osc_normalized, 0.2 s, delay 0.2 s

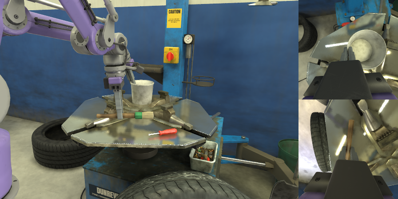R 378 -219 261, 3 -8 -100, 93 36 0, 14. L 746 -89 295, 50 -8 -86, -7 -100 5, 3. Camera -224 -559 519, 89 35 -28, 37 -93 2

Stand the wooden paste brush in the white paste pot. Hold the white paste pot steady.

[0.114, -0.006, 0.173, 0.169, -0.004, -0.066, 0.99, 0.000, 0.000, 0.000, 0.000, 0.000, 0.000, 0.99]
